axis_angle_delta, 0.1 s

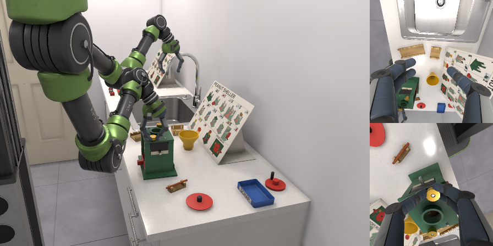R 380 167 177, -3 1 -100, -93 38 3, 13, tips 0 -15 144, 12 11 145, -12 19 147. L 577 588 333, 0 0 -100, 100 -6 0, 62, tips 0 40 146, 12 -39 147, -12 -39 147. Base. Camera 115 -904 709, 32 86 -39, 94 -33 3

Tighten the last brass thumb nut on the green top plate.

right position: 0.1 0.5 0.1; rotation: -0.17 0.69 0.70 0.1; gripper: 0.0; thumb: 0.0 0.7 -0.3; index: 0.0 -0.4 -0.1; middle: 0.0 -0.8 -0.2
left position: 0.0 0.1 -0.1; gripper: 6.2; thumb: 0.0 0.0 0.0; middle: 0.0 0.0 0.0
base: 0.0 0.0 0.0
